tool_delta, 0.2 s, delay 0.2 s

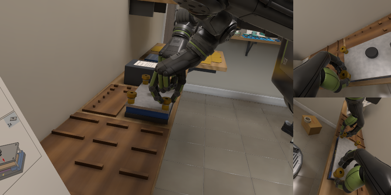R 115 255 856, 1 100 -1, -44 0 -90, 36, tips 15 21 124, 24 72 126, 6 72 126, -10 40 66, -22 40 59. L 77 253 677, 0 100 -1, 99 0 13, 19, tips 18 -28 124, 23 -63 125, 5 -62 124, -10 -40 60, -21 -40 54. Base. Camera 327, 3 35 93, 100 -10 0

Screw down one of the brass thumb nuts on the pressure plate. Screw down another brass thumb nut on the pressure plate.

R500500500500500500500t500500500i500500500m500500500r500500499l500500500 L502500500501501574483t495486496i499507499m500503499r500499497l500499497 B500500500
